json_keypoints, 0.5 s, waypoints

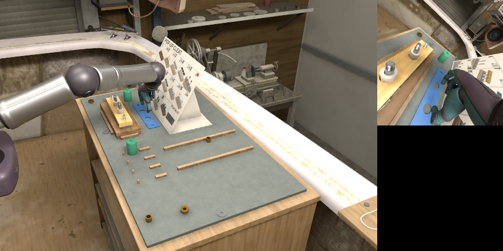R 675 265 52, -1 0 -100, 1 100 0, 39, tips 15 9 116, 15 84 116, 6 43 74, -10 40 66, -21 39 60. Base. Camera 270 -1053 792, 36 77 -52, 91 -42 0
{"arm": {"points": [676.0, 265.5, 171.7, 675.2, 235.5, 51.8, 675.5, 294.6, 51.6], "thumb": [15.1, 9.3, 116.3], "index": [15.1, 83.7, 116.1], "middle": [5.9, 43.2, 74.2], "ring": [-9.8, 39.9, 65.7], "little": [-21.3, 38.7, 59.7]}, "base": [0.0, 0.0, 0.000]}

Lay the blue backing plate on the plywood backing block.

{"arm": {"points": [675.6, 265.0, 167.2, 674.9, 236.0, 47.3, 675.2, 293.0, 47.1], "thumb": [15.2, 10.8, 113.7], "index": [15.1, 82.3, 114.3], "middle": [6.1, 42.7, 74.8], "little": [-20.8, 39.1, 59.8]}, "base": [0.3, 0.0, 0.000]}
